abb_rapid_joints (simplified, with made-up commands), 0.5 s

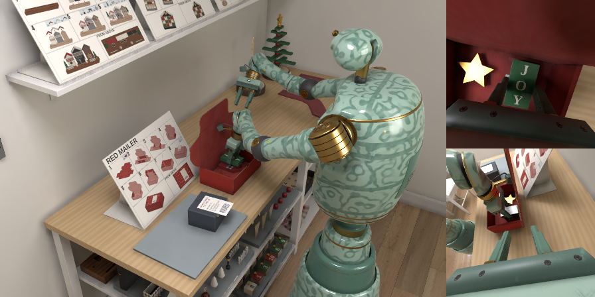R joints 65 16 -1 43 108 -137 -36, 611 -242 225, 0 71 -71, 100 0 0, 43. L joints 61 -13 -63 44 61 -94 79, 551 -63 56, 21 -1 -98, -2 -100 0, 49. Torso joints 359. Base. Camera -242 1354 1143, 43 -72 -54, -86 -52 1
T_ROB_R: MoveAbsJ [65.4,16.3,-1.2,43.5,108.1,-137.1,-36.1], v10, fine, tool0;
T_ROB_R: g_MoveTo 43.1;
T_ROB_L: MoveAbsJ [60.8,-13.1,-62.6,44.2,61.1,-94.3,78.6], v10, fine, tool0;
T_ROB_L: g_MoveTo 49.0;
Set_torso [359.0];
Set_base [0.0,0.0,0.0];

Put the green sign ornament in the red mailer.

T_ROB_R: MoveAbsJ [65.4,16.3,-1.1,43.4,108.1,-137.1,-36.1], v10, fine, tool0;
T_ROB_L: MoveAbsJ [60.5,-14.3,-63.2,40.4,59.5,-90.5,76.7], v40, fine, tool0;
T_ROB_L: g_MoveTo 61.7;
